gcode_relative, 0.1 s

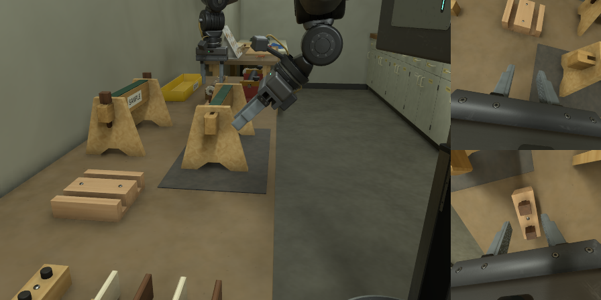R 548 -548 154, 1 0 -100, 97 -23 1, 53. L 538 95 188, 69 -17 -71, -23 -97 0, 40. Camera 642 810 395, -10 -93 -35, -99 10 0

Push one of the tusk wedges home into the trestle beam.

T1 G91 G1 X-0.1 Y0.4 Z-2.1
